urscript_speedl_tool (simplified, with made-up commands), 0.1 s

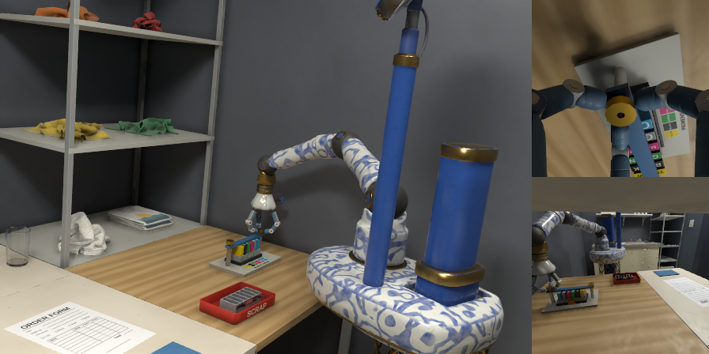R 42 596 2000, 0 100 -1, 20 -1 -98, 29, tips 0 -23 133, 19 11 132, -20 11 132. Base. Camera 687, 2 19 98, 99 -10 0

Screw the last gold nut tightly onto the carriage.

speedl(in_tool([0.000, 0.000, 0.000, 0.00, 0.00, 0.00]), a=5)
rq_move(217)
set_thumb([0.000, 0.020, 0.000])
set_index([-0.020, -0.010, 0.000])
set_middle([0.020, -0.010, 0.000])
set_base([0.000, 0.000, 0.00])
